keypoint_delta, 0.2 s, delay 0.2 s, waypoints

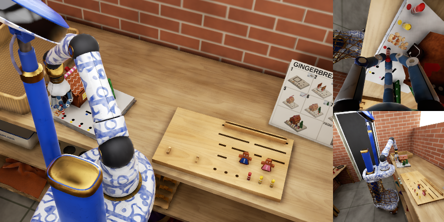R -397 1326 1301, 1 100 0, 48 0 88, 6, tips 0 -14 146, 11 5 147, -5 3 146. Base. Camera 2216, 2 72 70, 100 -3 0

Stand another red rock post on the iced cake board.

R508501501493500504487501493t500509496i492490495m504498498 B500500500
